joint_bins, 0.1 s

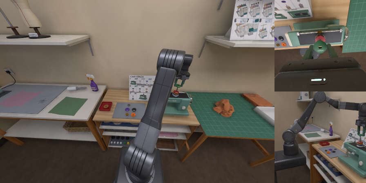R joints 24 47 49 0 84 -25, 614 -314 322, 0 0 -100, 2 -100 0, 48. Torso joints 482. Base. Camera -82 4 776, 79 5 -62, 7 -100 0

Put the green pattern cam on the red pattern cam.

128 128 129 128 127 128 89 128 128 128 128
